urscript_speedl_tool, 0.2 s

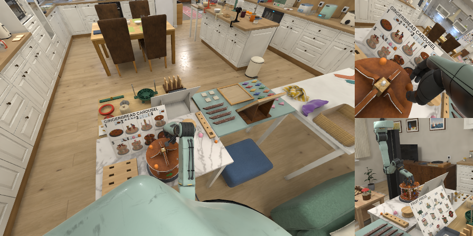R -42 742 451, 0 100 -1, -52 1 85, 37, tips 19 28 149, 31 84 150, 9 84 150, -14 48 79. Base. Head 54 50. Camera 939, 0 77 64, 100 0 0

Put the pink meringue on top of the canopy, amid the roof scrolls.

speedl(in_tool([0.001, -0.001, -0.086, 0.00, 0.00, 0.00]), a=5)
rq_move(172)
set_thumb([0.000, 0.000, 0.000])
set_index([0.000, 0.000, 0.000])
set_middle([0.000, 0.000, 0.000])
set_ring([0.000, 0.000, 0.000])
set_base([0.000, 0.000, 0.00])
set_head([0.00, 0.00])
